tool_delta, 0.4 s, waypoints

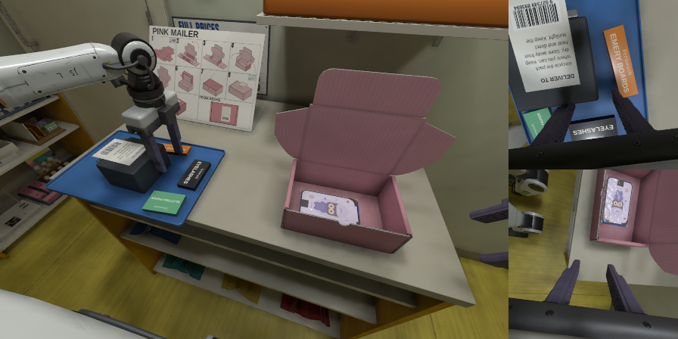R 329 267 134, -10 95 29, 27 -26 93, 50. L -232 376 421, -4 100 1, 31 0 95, 70. Base. Head 16 45. Camera 1217, 0 71 71, 100 0 0

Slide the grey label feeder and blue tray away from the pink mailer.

R500500500500500500500 L526505500500501501500 B500500500 E499500
